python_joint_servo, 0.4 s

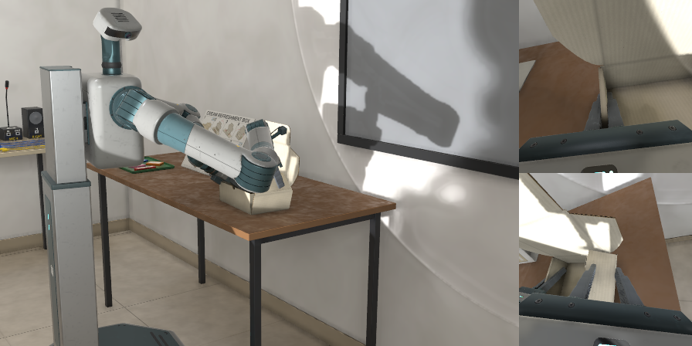R joints 55 51 -61 128 54 -67 75, 594 -148 122, 49 43 -76, 6 -89 -46, 46. L joints 74 28 -113 126 12 -96 115, 589 111 24, 78 6 -63, 8 -100 0, 9. Torso joints 653. Base. Camera -464 -2239 652, 42 88 -21, 90 -43 0
right.servo_j([0.965, 0.893, -1.072, 2.227, 0.936, -1.170, 1.311])
right.gripper.move(0.046)
left.servo_j([1.297, 0.483, -1.977, 2.207, 0.213, -1.673, 2.002])
left.gripper.move(0.009)
torso.move(0.653)
base.move(0.000, 0.000, 0.000)

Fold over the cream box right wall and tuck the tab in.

right.servo_j([0.811, 0.764, -1.147, 2.290, 0.348, -1.270, 1.483])
right.gripper.move(0.072)
left.servo_j([1.293, 0.489, -1.980, 2.205, 0.205, -1.653, 2.003])
left.gripper.move(0.000)
